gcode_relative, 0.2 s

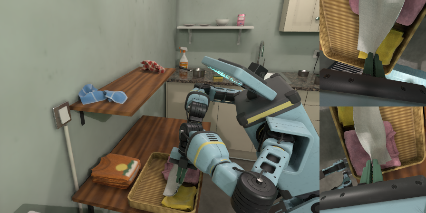R 425 171 905, 15 23 -96, 99 -4 14, 4. L 430 356 893, 16 14 -98, -99 3 -16, 3. Base. Camera 321 1062 1491, 24 -90 -37, -97 -26 -1

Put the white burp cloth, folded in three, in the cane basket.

T1 G91 G1 X-11.4 Y0.0 Z-10.4 A0.5 B-1.0 C-0.6 S5.4
T2 G91 G1 X-11.2 Y0.0 Z-9.8 A0.3 B-0.6 C-0.6 S4.9
